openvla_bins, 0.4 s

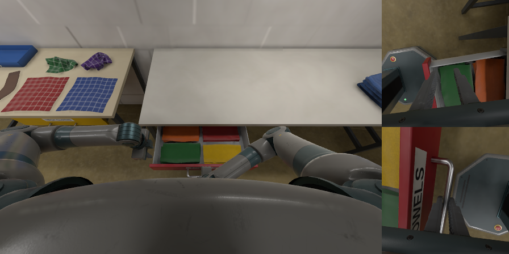R 76 293 788, -1 23 97, 0 97 -23, 14. L -214 131 704, 0 41 91, 0 -91 41, 39. Base. Head 0 62. Camera 1547, 0 -47 -88

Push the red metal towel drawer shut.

129 94 146 128 128 128 1 128 128 128 128 128 128 79 128 128 128 128 128
